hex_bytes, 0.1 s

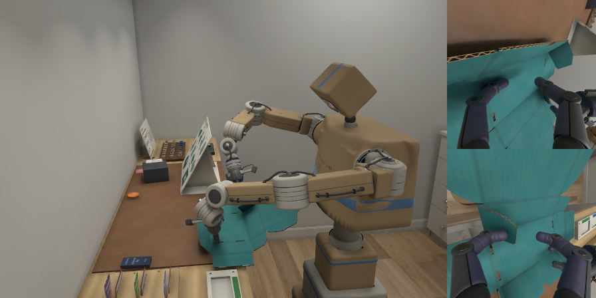R 61 626 1252, 22 83 -52, -13 -50 -86, 45, tips 0 -31 130, 0 31 131. L -46 649 1131, 4 66 75, -14 -74 66, 45, tips 0 31 146, 0 -30 146. Base. Camera 693, -1 30 95, 100 3 0

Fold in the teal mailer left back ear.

7D97BC7247F87CE7E0A4D80080080080080080080080080080080080059C800800800800800800800800800
